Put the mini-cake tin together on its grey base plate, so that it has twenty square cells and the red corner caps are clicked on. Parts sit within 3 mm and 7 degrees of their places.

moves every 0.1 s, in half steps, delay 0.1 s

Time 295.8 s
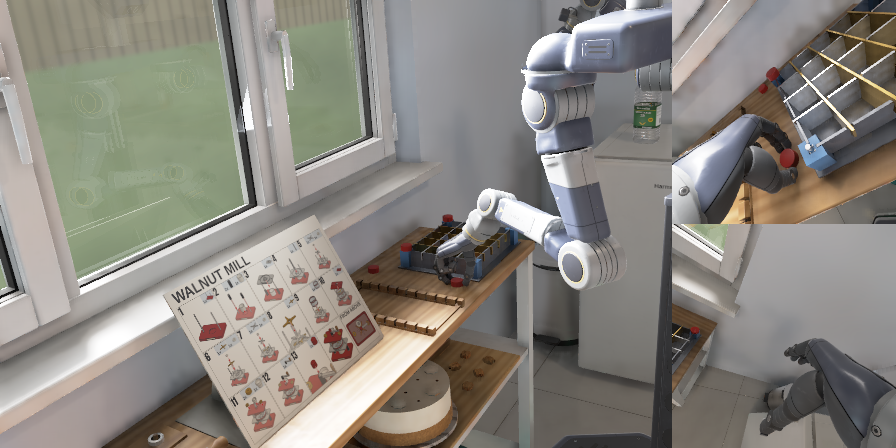C520 R646578716500600500435500576096t515488623i521606624m504606625r487607622l472604602e721575677 L557680617500600500582500443029t515475624i524432625m506431625r490460566l479461559e605636527

Lt499500500i500503500m500505500
Lt500497499m500501499
Lt500491498i499503499m500502499r500500498l500500499
Lt501485496i499505498m500504498r500500497l500500497
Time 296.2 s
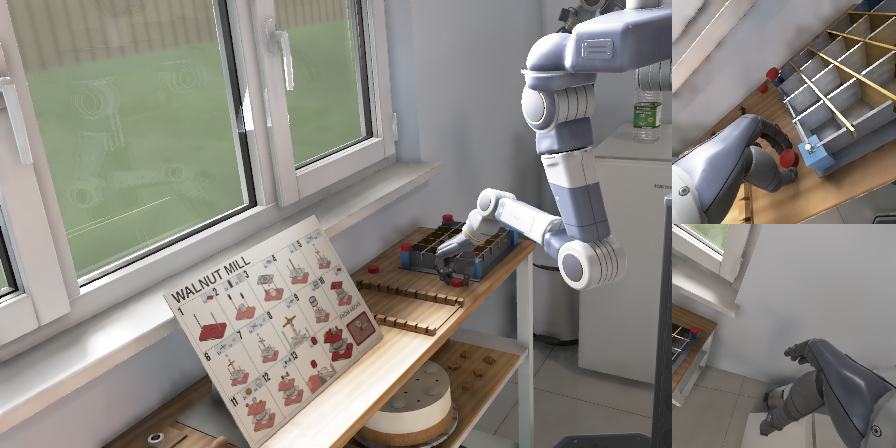C520 R646578716500600500435500576096t515488623i521606624m504606625r487607622l472604602e721575677 L557680617500600500582500443025t515475625i524434626m506435626r490460566l479461559e605636527

Li499506498m500506498
Lt501487496i499507498m500507497r500500497
Lt501487497r500500497l501499498
Ll501499498
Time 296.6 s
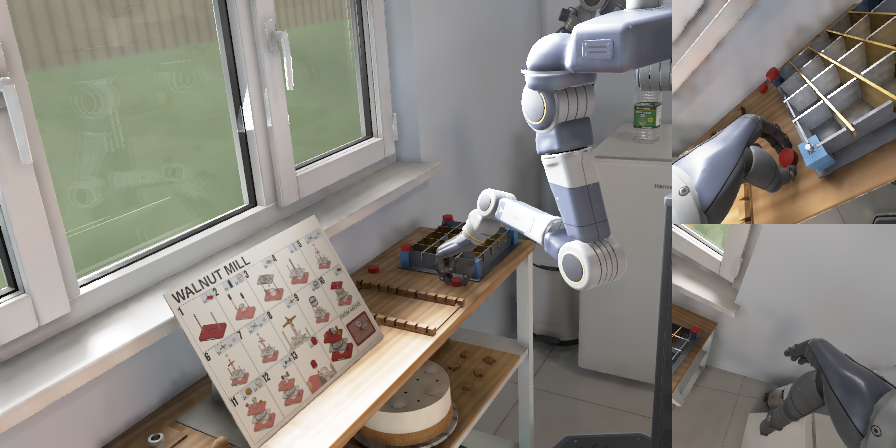C520 R646578716500600500435500576096t515488623i521606624m504606625r487607622l472604602e721575677 L557680617500600500582500443023t515472624i524435625m507435625r490460563l479461557e605636527

Lr500500497l501499498
Lm499506498r500500497l500500498
hold
L501492498r500499497l500500498
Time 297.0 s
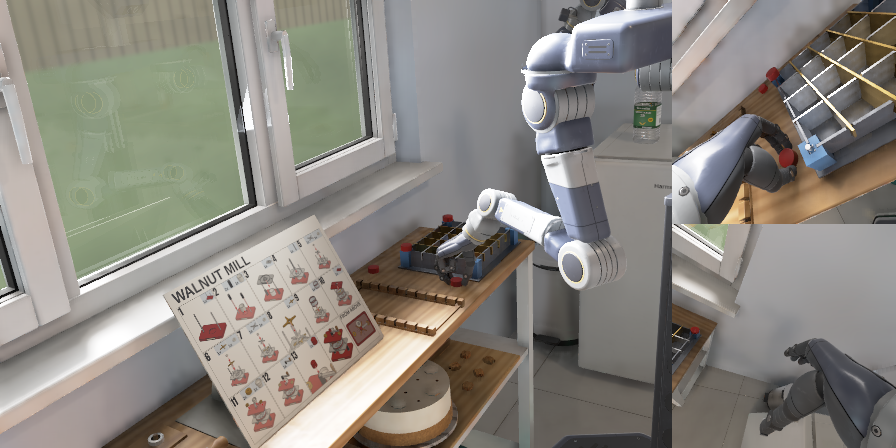C520 R646578716500600500435500576096t515488623i521606624m504606625r487607622l472604602e721575677 L557680617500600500582500443023t515472624i524435625m506435625r490460560l479460554e605636527

L501480498
L501464498
L501452498r499499499l500499499
L502444501
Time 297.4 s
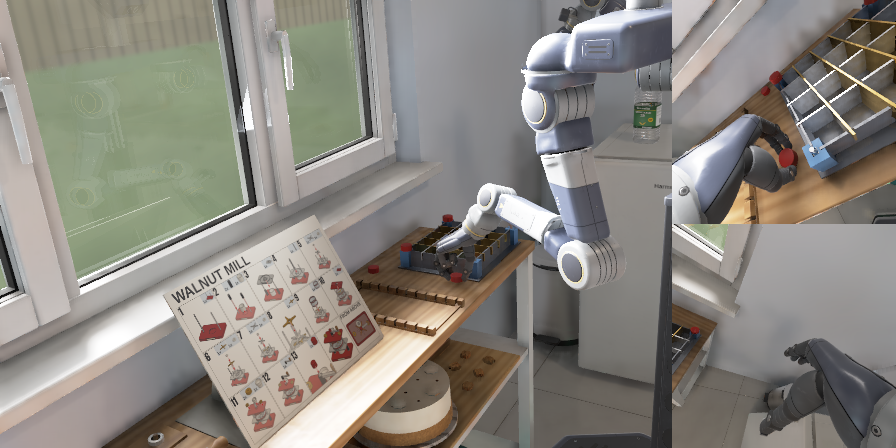C520 R646578716500600500435500576096t515488623i521606624m504606625r487607622l472604602e721575677 L557675617500600500582500443022t515472624i524435625m506435625r490459557l479460552e605636528

L509444506500498500500
L532460517500490500500r500499499l500499499
L554478527500484500500
L552488527500484500500
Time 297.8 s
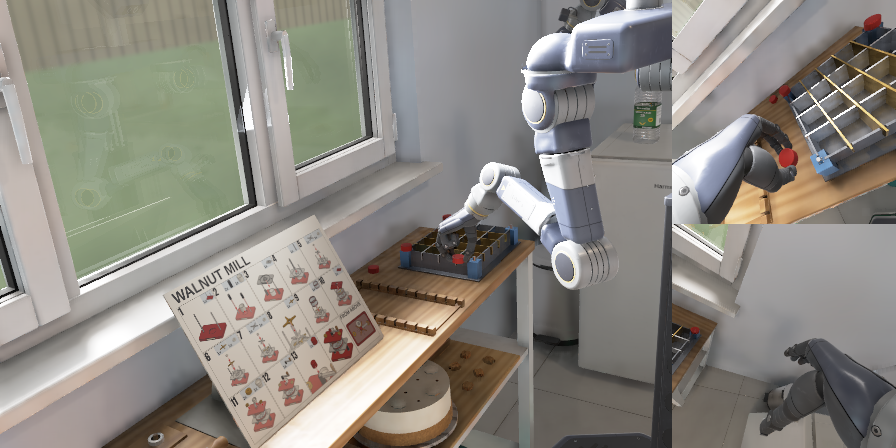C520 R646578716500600500435500576096t515488623i521606624m504606625r487607622l472604602e721575677 L560665619500600500584500446022t515472624i524435625m506435625r490458557l478458551e603638532

L537494521500488500500
L520500510
L506500500
hold
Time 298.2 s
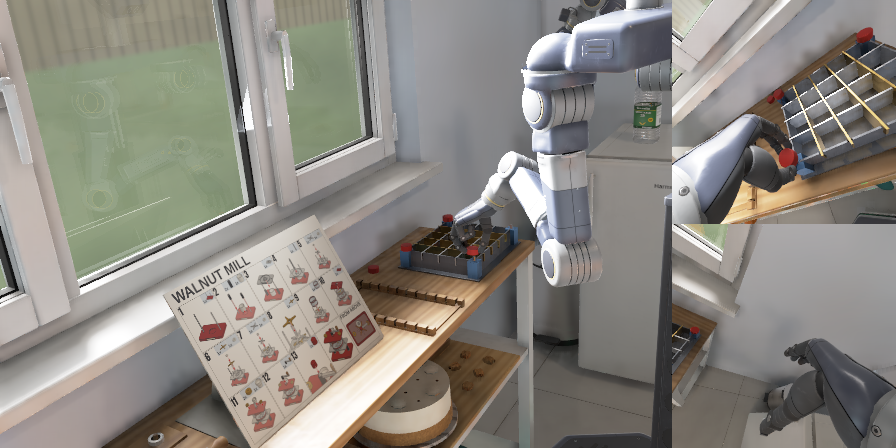C520 R646578716500600500435500576096t515488623i521606624m504606625r487607622l472604602e721575677 L569663624499600500589501453022t515472624i524435625m506435625r490458556l478458551e599639537

hold
L501504498499500497500
L501510498
L501512498501500498500
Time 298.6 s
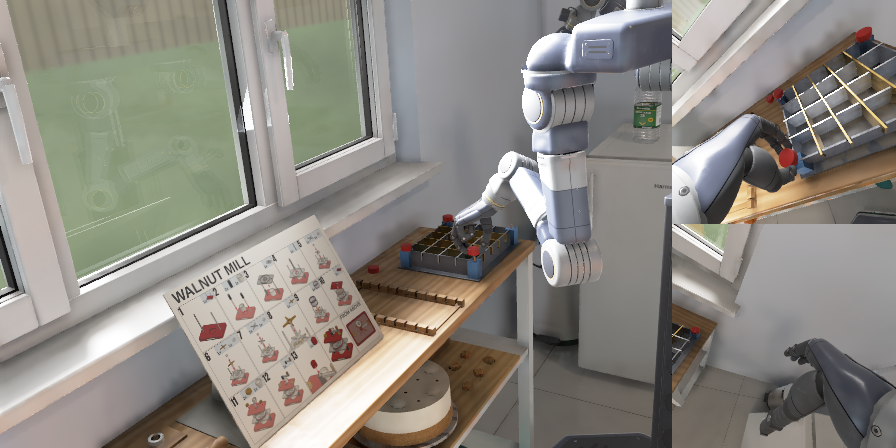C520 R646578716500600500435500576096t515488623i521606624m504606625r487607622l472604602e721575677 L569663624500600500588500453022t515472624i524435625m506435625r490458556l478458551e599639537

L501512496
L500512496
L499512497
L499510497
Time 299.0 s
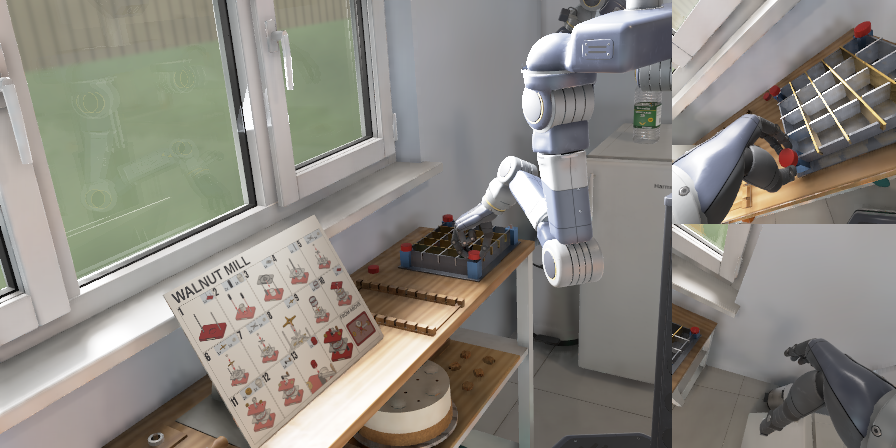C520 R646578716500600500435500576096t515488623i521606624m504606625r487607622l472604602e721575677 L569666624501600500588499453022t515472624i524435625m506435625r490458556l478458551e599639536

L501508498
hold
hold
L499510497t502485496i499508498m500507498r500499500
